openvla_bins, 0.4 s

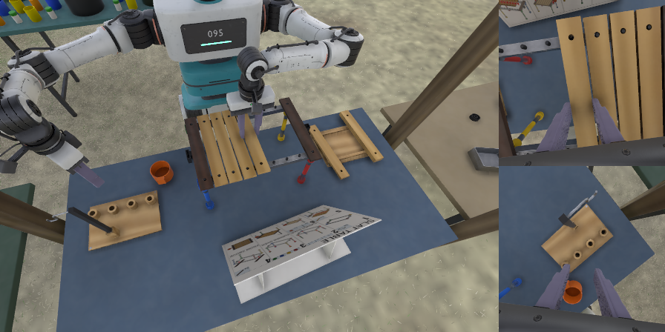R -448 32 664, -3 50 87, -84 -48 25, 46. L 0 -114 784, -3 50 86, -95 25 -17, 40. Base. Camera 854, 3 -50 -86

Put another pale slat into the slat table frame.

128 128 128 128 128 128 92 128 128 129 128 128 128 111 128 128 128
